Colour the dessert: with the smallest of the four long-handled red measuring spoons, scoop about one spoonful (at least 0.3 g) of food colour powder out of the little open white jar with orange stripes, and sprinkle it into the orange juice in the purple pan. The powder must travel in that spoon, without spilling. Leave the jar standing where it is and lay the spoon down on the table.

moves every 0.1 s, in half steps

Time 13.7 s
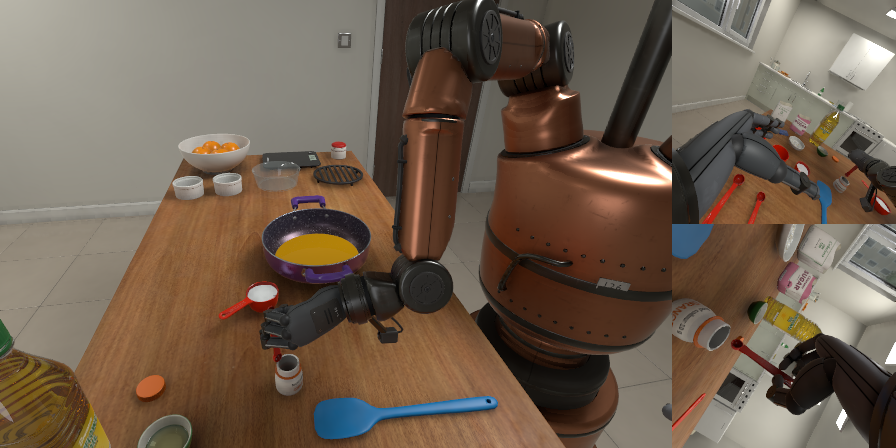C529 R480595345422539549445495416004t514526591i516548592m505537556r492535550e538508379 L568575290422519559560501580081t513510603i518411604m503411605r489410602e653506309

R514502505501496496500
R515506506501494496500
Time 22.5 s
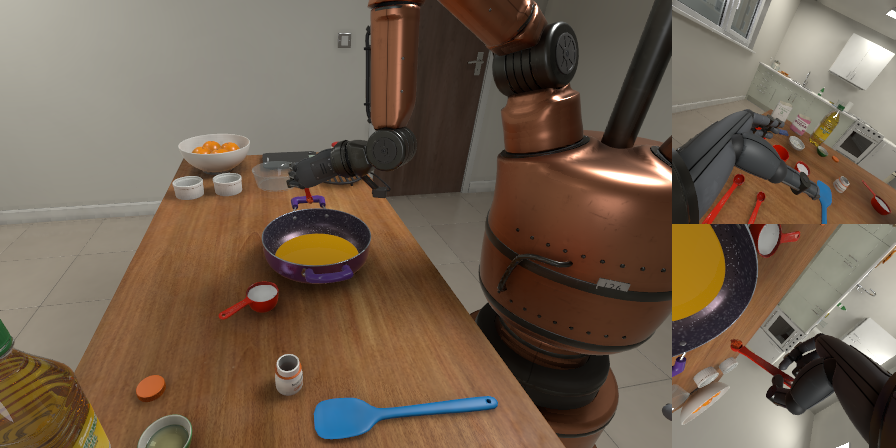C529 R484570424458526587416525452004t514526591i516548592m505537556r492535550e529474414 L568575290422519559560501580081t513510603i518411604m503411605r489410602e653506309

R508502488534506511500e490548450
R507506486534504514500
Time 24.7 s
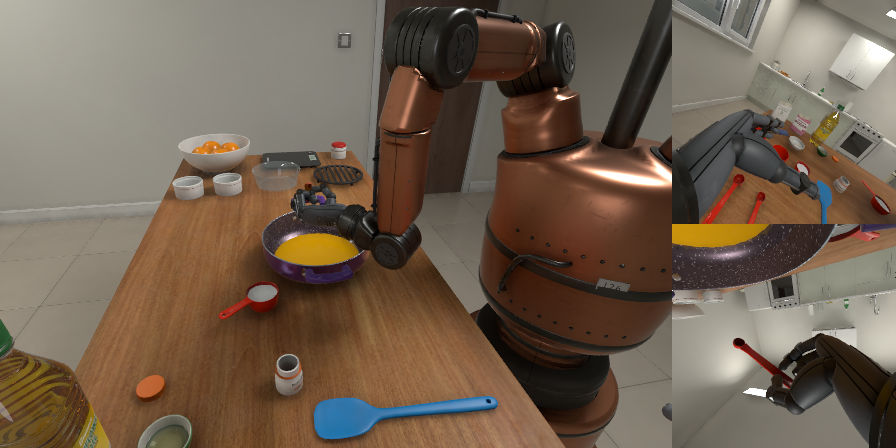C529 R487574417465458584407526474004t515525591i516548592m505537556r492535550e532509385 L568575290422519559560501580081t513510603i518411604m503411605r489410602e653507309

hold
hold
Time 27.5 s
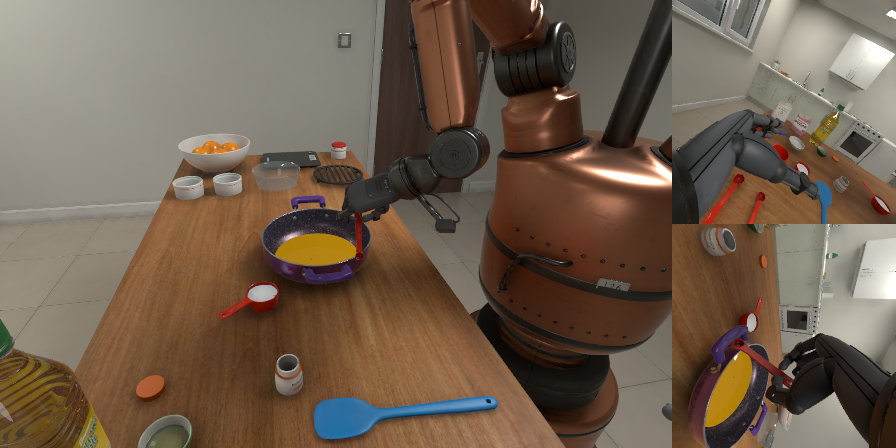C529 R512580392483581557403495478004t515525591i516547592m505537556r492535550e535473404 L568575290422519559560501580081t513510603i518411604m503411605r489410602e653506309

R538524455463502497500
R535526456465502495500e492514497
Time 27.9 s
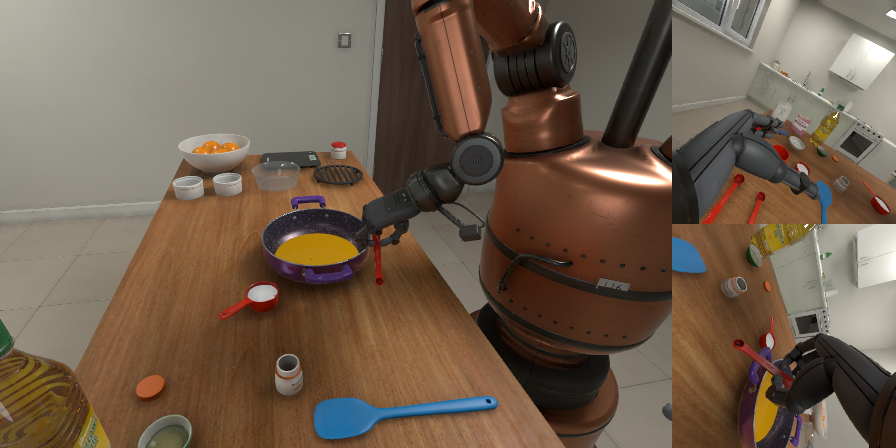C529 R520586382486593533402492482004t515525591i516547592m505537556r492535550e533476403 L568574290422519559560501580081t513510603i518411604m503411605r489410602e653506309

R518548484465504495500
R515550488465504495500
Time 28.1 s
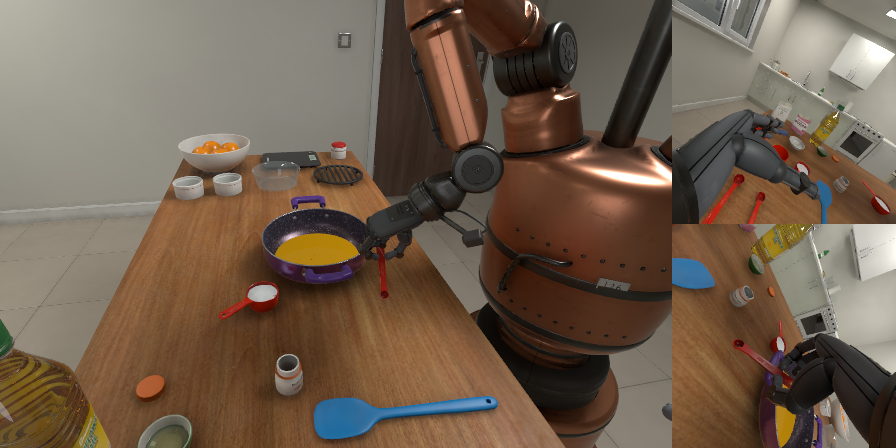C529 R522592380488597521402492484004t515525591i516547592m505537556r492535550e531479403 L568575290422519559560501580081t513510603i518411604m503411605r489410602e653506309

R514552490465504495500
R514554490463504494500
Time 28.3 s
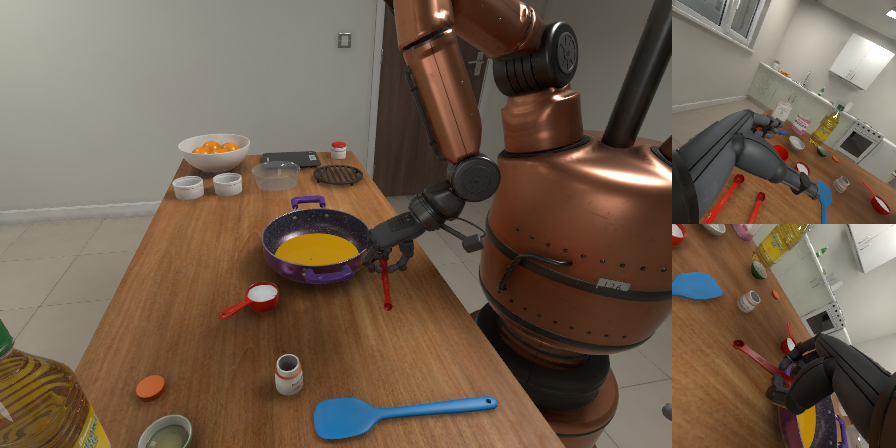C529 R523598378491599508401492487004t515525591i516547592m505537556r492535550e528485403 L568575290422519559560501580081t513510603i518411604m503411605r489410602e653506309

R512556489463504494500
R513556487465504495500e465572515
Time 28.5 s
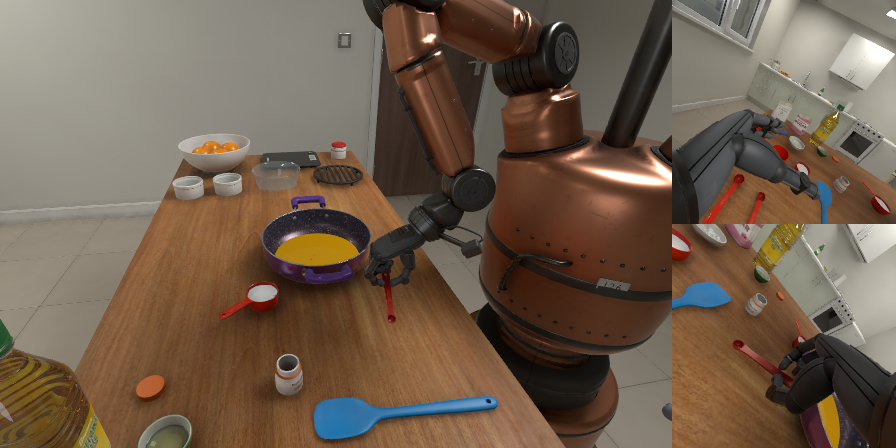C529 R525604376493600495401492489004t515525591i516547592m505537556r492535550e525491404 L568575290422519559560501580081t513510603i518411604m503411605r489410602e653506309

R515556486465504495500
R515556486465504495500
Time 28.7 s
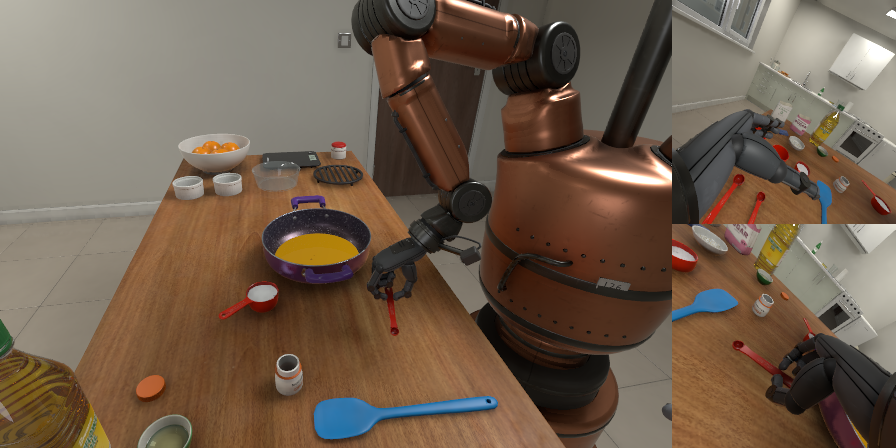C529 R526610374495598482401493492004t515525591i516547592m505537556r492535550e521500405 L568575290422519559560501580081t513510603i518411604m503411605r489410602e653506309

R513556485465504495500
R512554486471504497500
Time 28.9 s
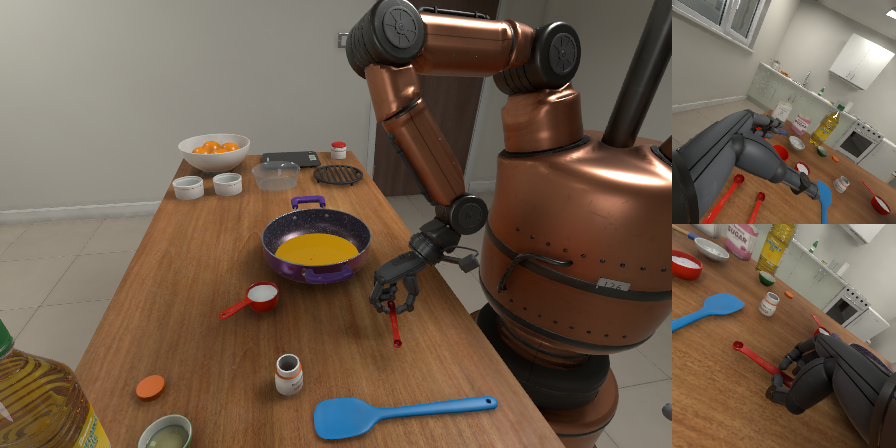C529 R528616372496595470400494494004t515525591i516547592m505537556r492535550e519509407 L568575290422519559560501580081t513510603i518411604m503411605r489410602e653506309

R510552490478502497500
R504544493487500498500
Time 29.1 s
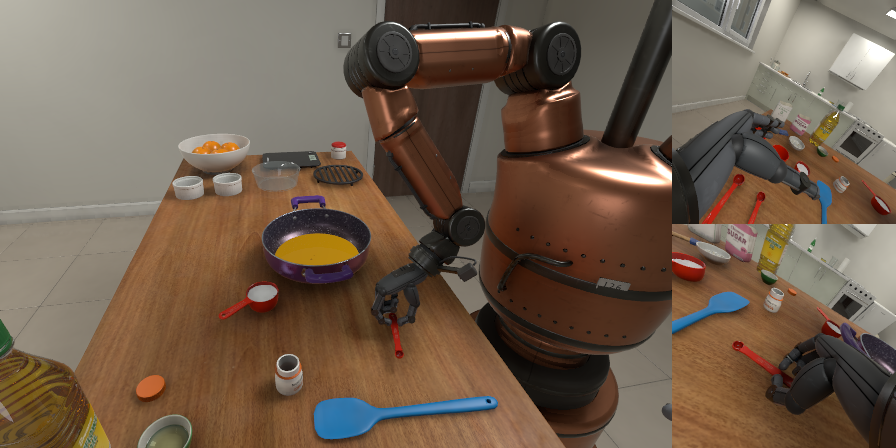C529 R529622371497593463400495495004t515525591i516547592m505537556r492535550e518516408 L568575290422519559560501580081t513510603i518411604m503411605r489410602e653506309

R502534497
R500524500
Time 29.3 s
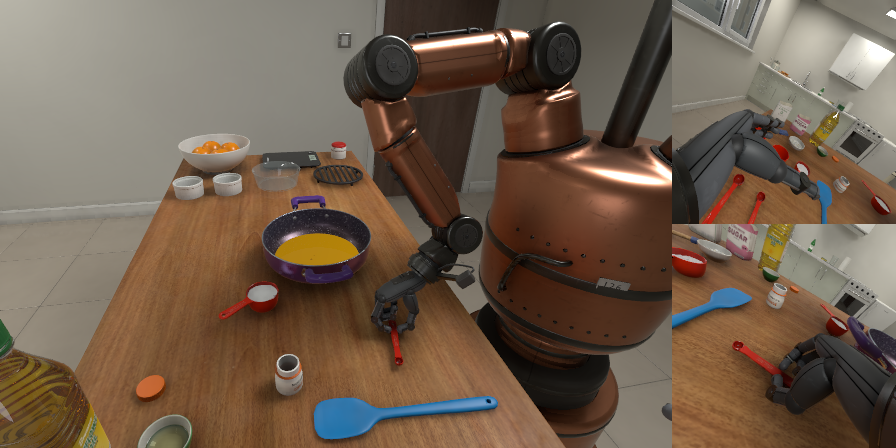C529 R529625370497593462400495495004t515525591i516547592m505537556r492535550e518521408 L568575290422519559560501580081t513510603i518411604m503411605r489410602e653506309

R502518501
R500510500
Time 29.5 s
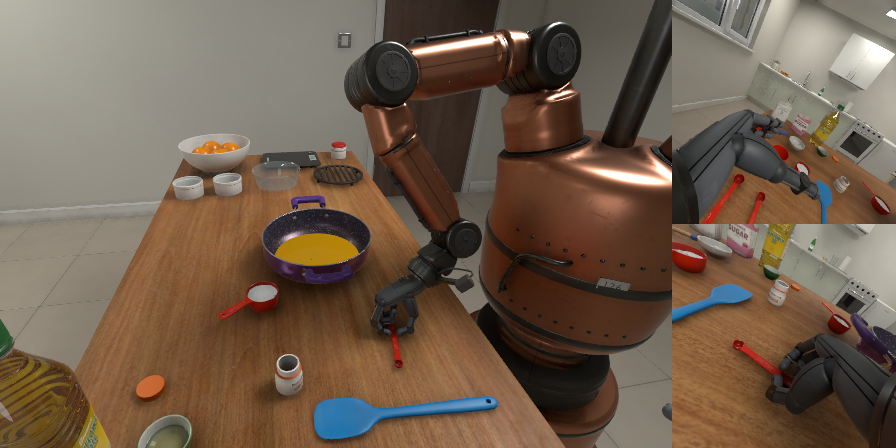C529 R529627370497593462400494495004t515525591i516547592m505537556r492535550e519523408 L568575290422519559560501580081t513510603i518411604m503411605r489410602e653506309

hold
hold
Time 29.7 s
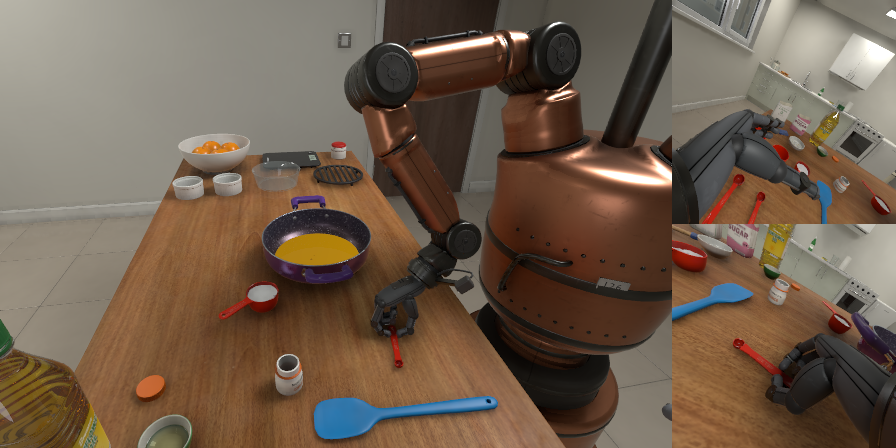C529 R529627370497593462400494495004t515525591i516547592m505537556r492535550e519523408 L568575290422519559560501580081t513510603i518411604m503411605r489410602e653506309

hold
Rt500501500i500498499
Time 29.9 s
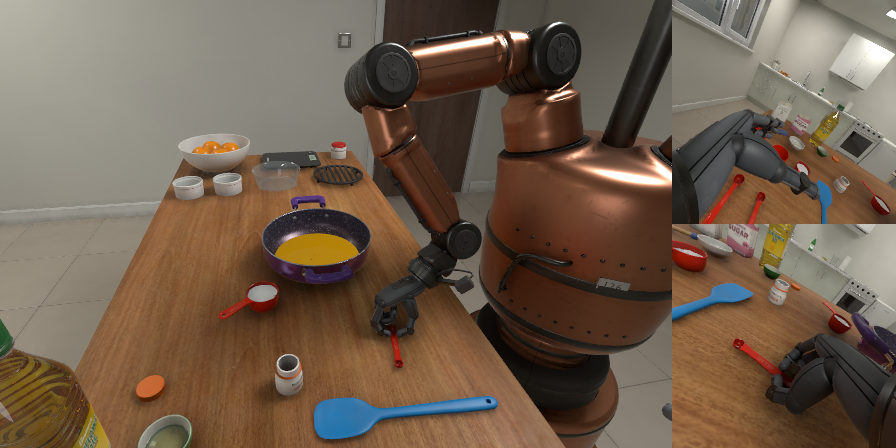C529 R529627370497593462400494495004t515525591i516547592m505537556r492535550e519523408 L568575290422519559560501580081t513510603i518411604m503411605r489410602e653506309

Rt499500500i500499500
Rt500498500i500502500
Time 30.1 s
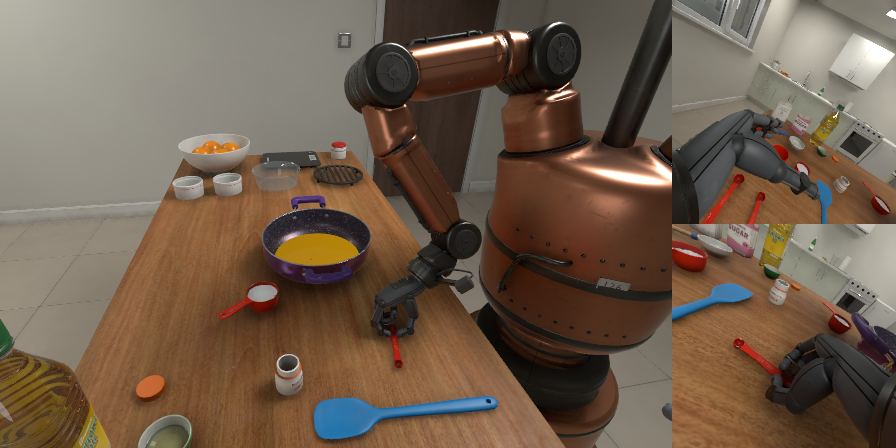C529 R529627370497593462400494495004t515525591i516547592m505537556r492535550e519523407 L568575290422519559560501580081t513510603i518411604m503411605r489410602e653506309

Rt500495501i500505500
Rt499490500i498513500m500500502r500500501
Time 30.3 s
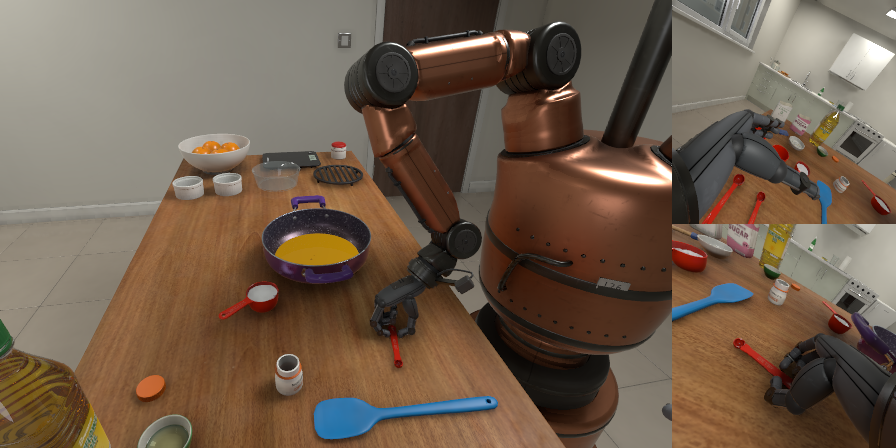C529 R529627370497593462400494495009t515522592i516551592m505537556r492535550e519523407 L568575290422519559560501580081t513510603i518411604m503411605r489410602e653506309

Rt499495500m500500504r500499503
Rt499498499m500500504r500499504
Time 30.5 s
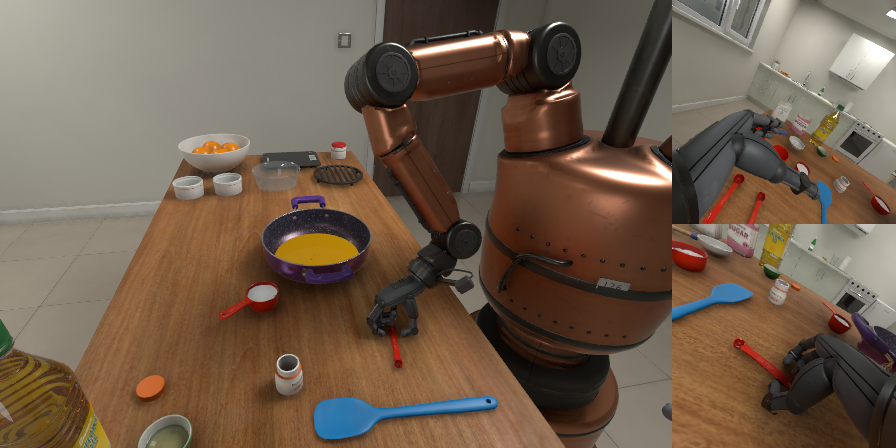C529 R529627370497593462400494495018t514517591i514559592m505537559r492534552e519523407 L568575290422519559560501580081t513510603i518411604m503411605r489410602e653506309

Rm500500504r500499504
R500492500
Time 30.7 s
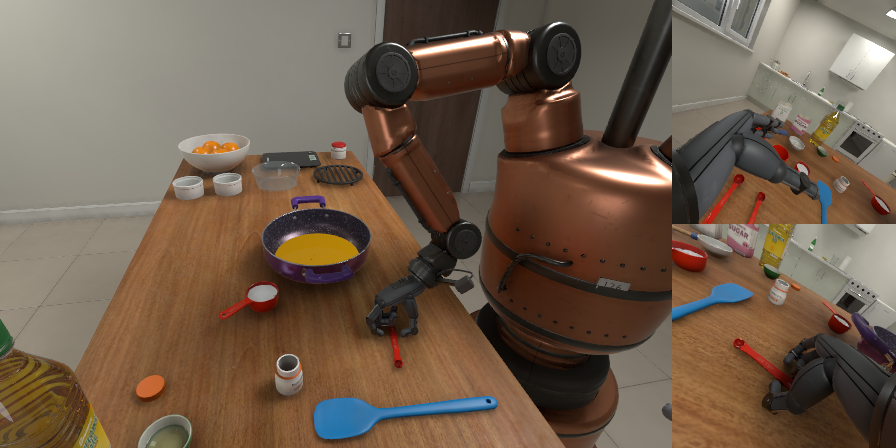C529 R529627370497593462400494495018t514518591i514560592m505536561r492534554e519523407 L568575290422519559560501580081t513510603i518411604m503411605r489410602e653506309

R500480500
R502466501r500500501e493470510
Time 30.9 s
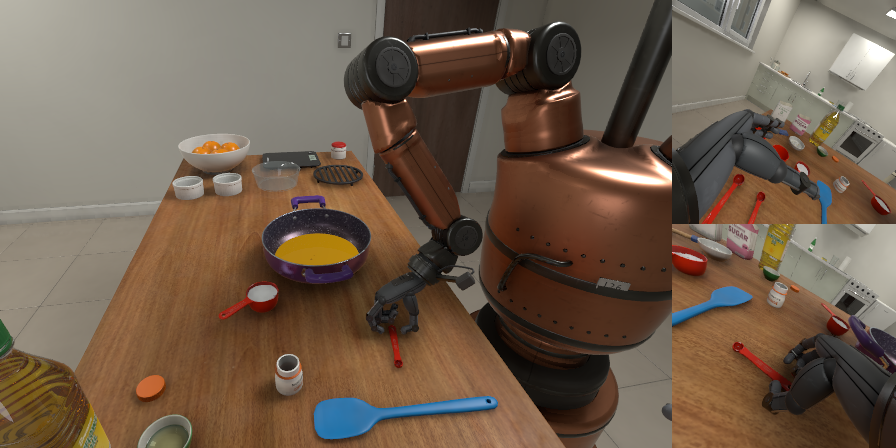C529 R529624370497593462400494495018t514518591i514560592m505537562r492534555e519521408 L568575290422519559560501580081t513510603i518411604m503411605r489410602e653506309

R500456500
R499438502
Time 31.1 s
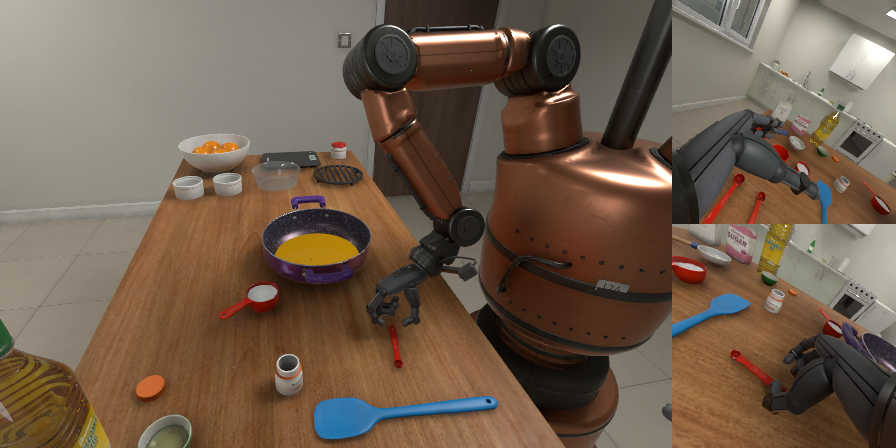C529 R529619370497593462400494495018t514518591i514560592m505537562r492534555e518517409 L568575290422519559560501580081t513510603i518411604m503411605r489410602e653507309

R500416500
R502408501
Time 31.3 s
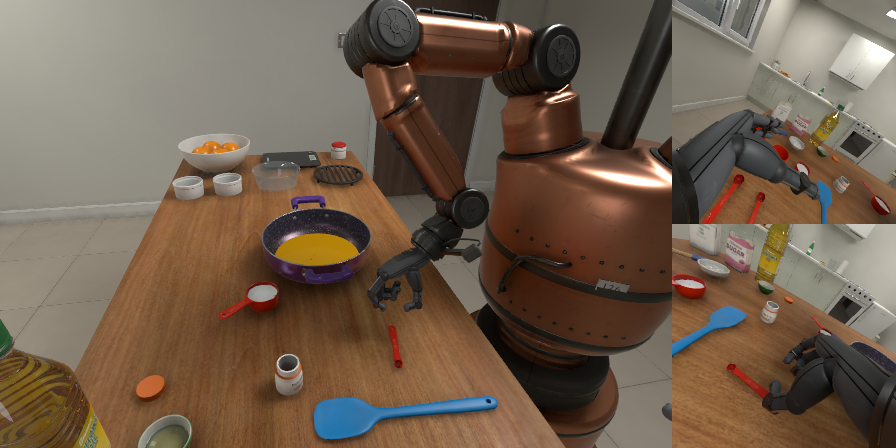C529 R529609370497593462400494495018t514518591i514560592m505537562r492534555e518509410 L568574290422519559560501580081t513510603i518411604m503411605r489410602e653507309

R502410501
R500426500
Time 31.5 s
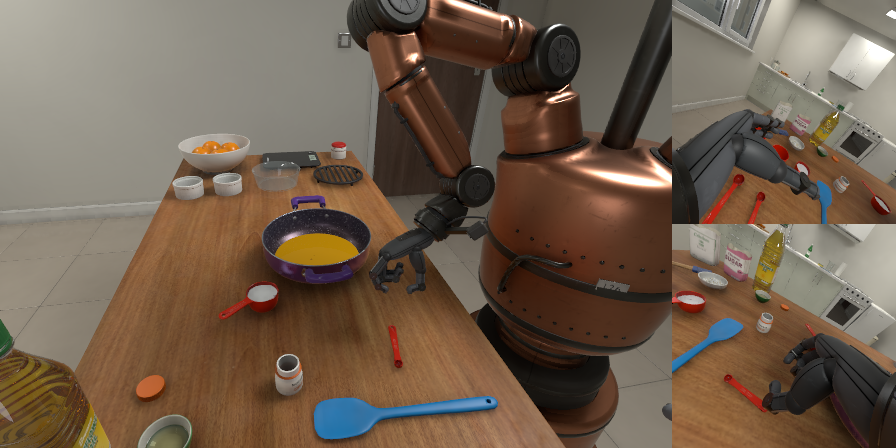C529 R529600371497593462400494495018t514518591i514560592m505537562r492534555e519499412 L568574290422519559560501580081t513510603i518411604m503411605r489410602e653507309

R501448498
R500470500
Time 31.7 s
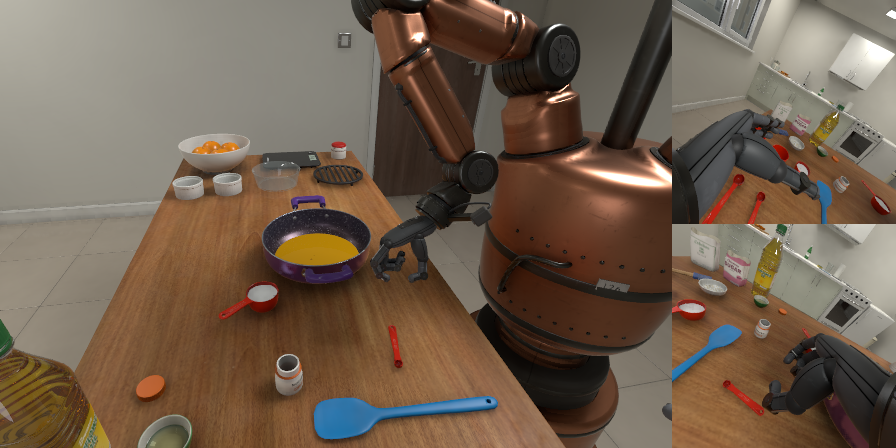C529 R529595370497593462400494495018t514518591i514560592m505537562r492534555e521492413 L568574290422519559560501580081t513510603i518411604m503411605r489410602e653507309

R500488500e499492509
hold
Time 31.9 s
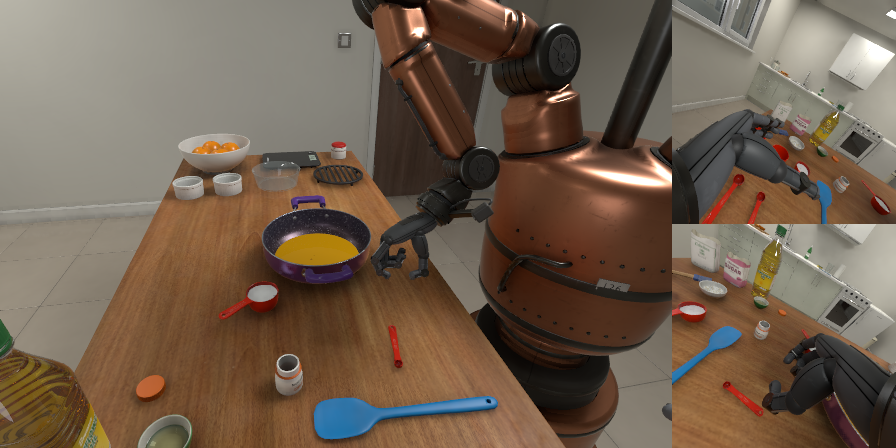C529 R529594370497593462400494495018t514518591i514560592m505537562r492534555e521491414 L568574290422519559560501580081t513510603i518411604m503411605r489410602e653507309

hold
hold
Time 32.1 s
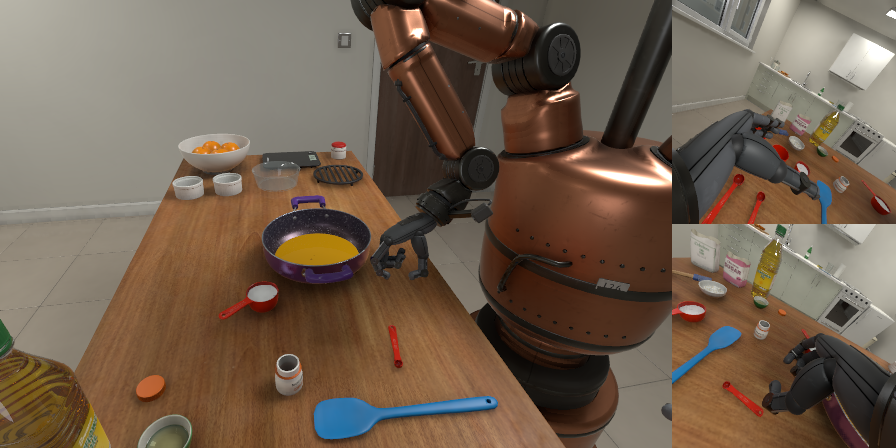C529 R529595370497593462400494495018t514518591i514560592m505537562r492534555e521491414 L568575290422519559560501580081t513510603i518411604m503411605r489410602e653507309

hold
hold
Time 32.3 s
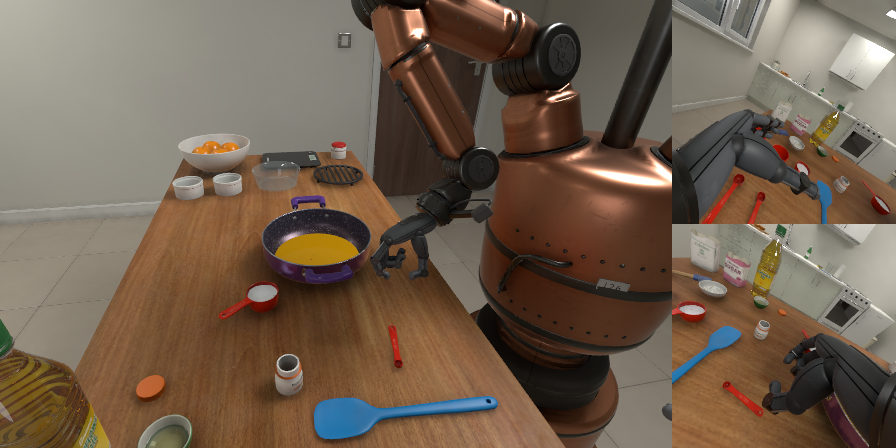C529 R529595370497593462400494495018t514518591i514560592m505537562r492534555e521491414 L568575290422519559560501580081t513510603i518411604m503411605r489410602e653507309

hold
hold
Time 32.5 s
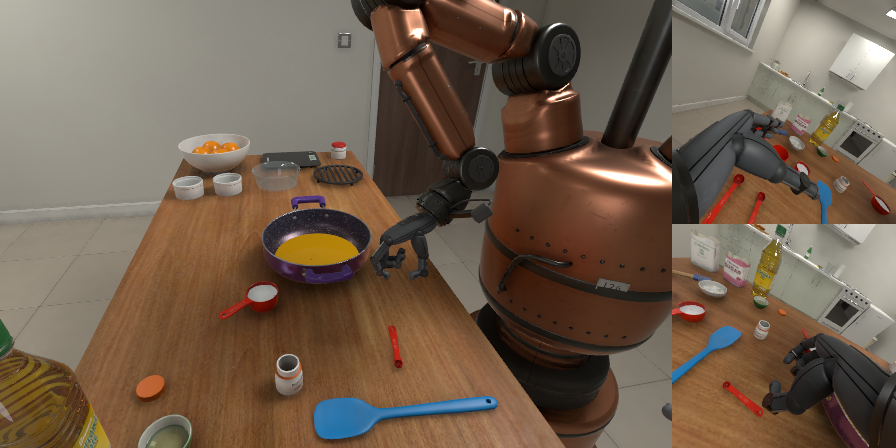C529 R529595370497593462400494495018t514518591i514560592m505537562r492534555e521491414 L568575290422519559560501580081t513510603i518411604m503411605r489410602e653507309

hold
hold
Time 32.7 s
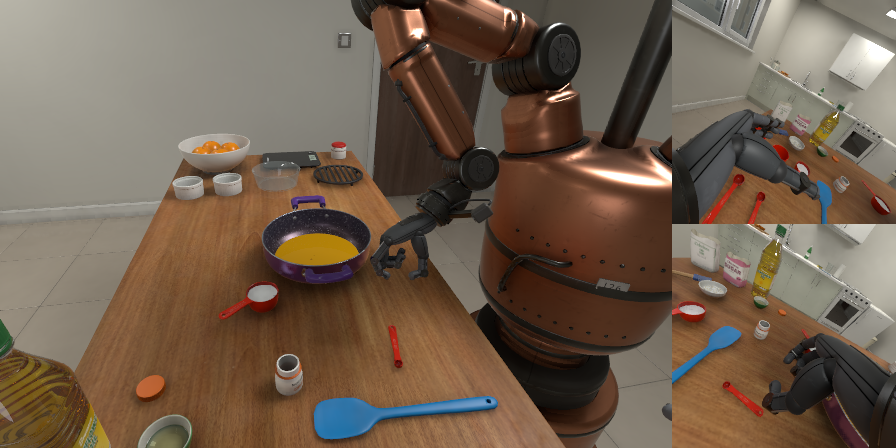C529 R529595370497593462400494495018t514518591i514560592m505537562r492534555e521491414 L568575290422519559560501580081t513510603i518411604m503411605r489410602e653507309

hold
hold
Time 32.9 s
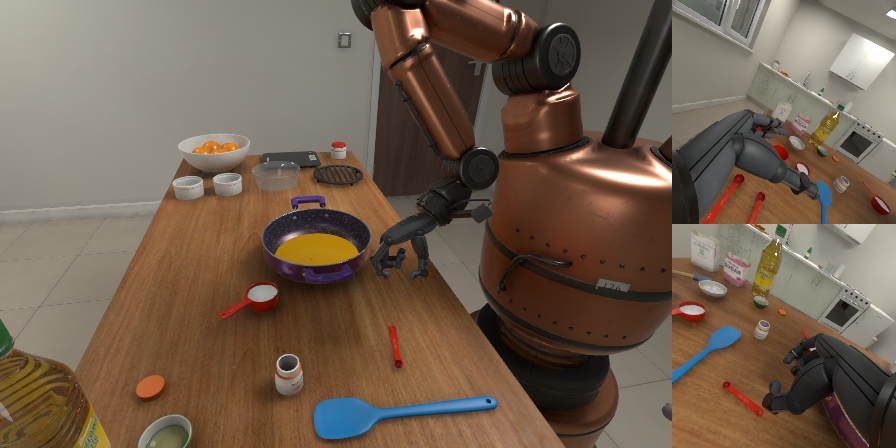C529 R529595370497593462400494495018t514518591i514560592m505537562r492534555e521491414 L568575290422519559560501580081t513510603i518411604m503411605r489410602e653506309

hold
hold
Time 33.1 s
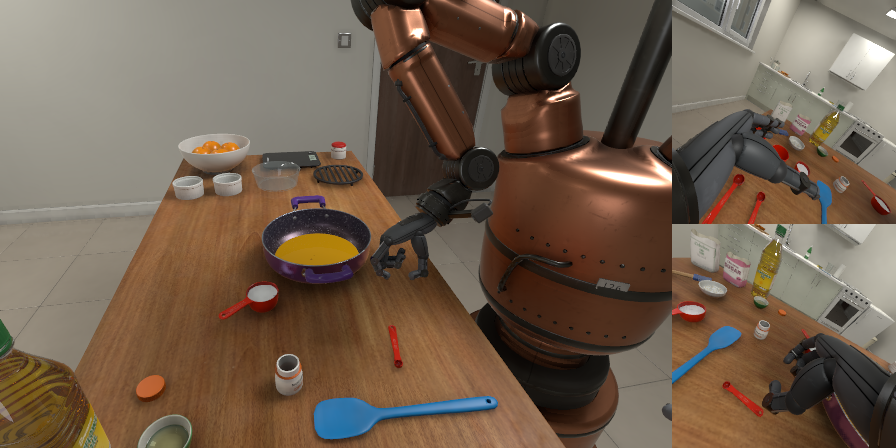C529 R529595370497593462400494495018t514518591i514560592m505537562r492534555e521491414 L568575290422519559560501580081t513510603i518411604m503411605r489410602e653506309

hold
hold
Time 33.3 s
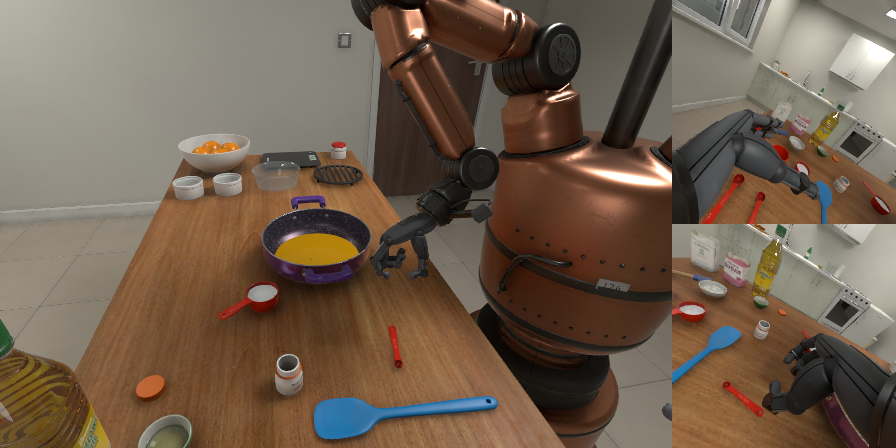C529 R529595370497593462400494495018t514518591i514560592m505537562r492534555e521491414 L568575290422519559560501580081t513510603i518411604m503411605r489410602e653506309

done
